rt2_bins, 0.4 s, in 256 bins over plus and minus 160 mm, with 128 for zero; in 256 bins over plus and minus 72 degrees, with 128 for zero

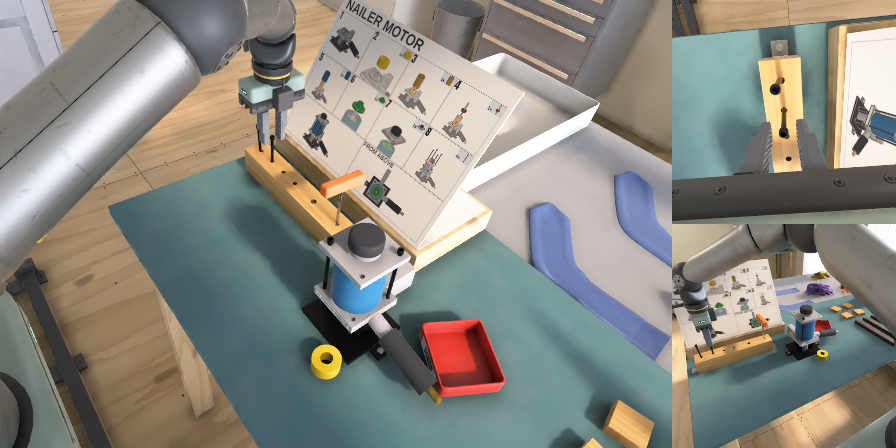R 617 299 938, -1 -1 -100, 100 0 -1, 24. Camera 200 -342 1474, 49 51 -71, 78 -62 9

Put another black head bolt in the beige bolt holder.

0 128 128 136 128 128 128 199
